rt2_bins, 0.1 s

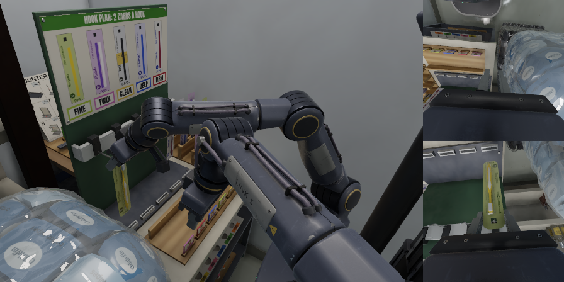R 589 145 286, 63 0 -78, 0 100 0, 45. L 314 191 282, 21 0 -98, 0 100 0, 17. Base. Camera 124 518 721, 39 -75 -54, -86 -50 8

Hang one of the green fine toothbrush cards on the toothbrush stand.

0 132 128 127 128 128 128 166 128 128 128 128 128 128 216 128 128 128
